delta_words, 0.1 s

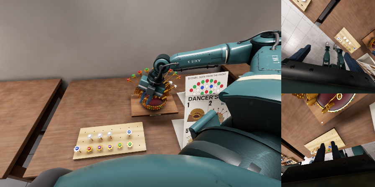R 19 440 376, -31 95 -11, 92 27 -27, 21. L -409 153 143, 0 100 0, 81 0 58, 110. Base. Head -36 46. Camera 638, 0 72 70, 100 0 0

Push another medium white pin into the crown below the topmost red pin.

R left 34 down 19 near 18 tipaway 3 ccw 7 tipright 5 L right 0 E501500
